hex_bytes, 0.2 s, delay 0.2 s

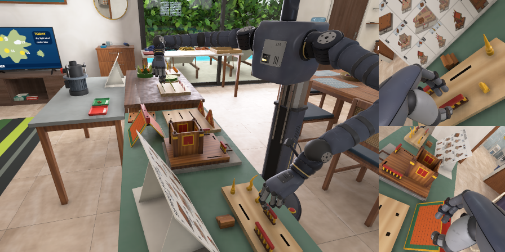R -150 330 1252, 0 100 -1, 8 -1 -100, 23, tips 15 28 124, 24 65 125, 6 65 125, -10 40 66, -22 39 59. L 274 545 535, 1 100 0, 97 -1 25, 25, tips 15 -27 125, 24 -67 126, 7 -67 125, -10 -41 66, -21 -39 60. Base. Camera 632, 0 44 90, 100 -1 0

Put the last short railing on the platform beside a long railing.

800800800800800800C408008008008008008008008008008008008008008008007F880A86B800800800BC1800800800800800800800800800800800800800800800800800800
